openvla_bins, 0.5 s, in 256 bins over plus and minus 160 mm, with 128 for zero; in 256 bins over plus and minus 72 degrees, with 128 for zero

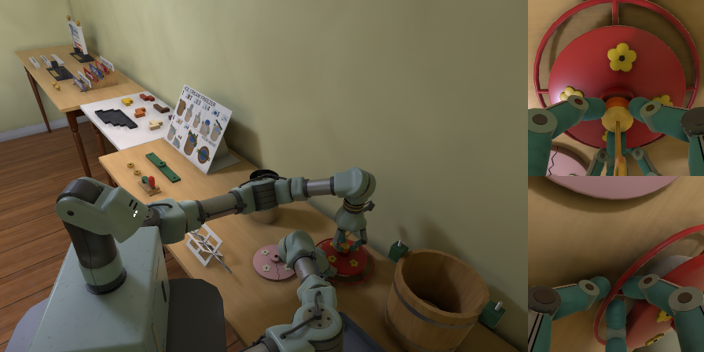R 181 300 1083, 41 48 77, 63 -76 14, 13, tips 0 -15 146, 13 7 146, -13 7 147. L 255 217 1102, -2 83 56, 91 24 -33, 24, tips 0 21 146, 17 -9 146, -17 -10 146. Base. Camera 869, 2 -83 -56

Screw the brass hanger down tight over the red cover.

128 128 128 128 128 128 26 128 128 128 128 128 128 128 128 128 128 129 128 130 57 80 55 128 132 129 132 125 129 124 125 129 128 128 128
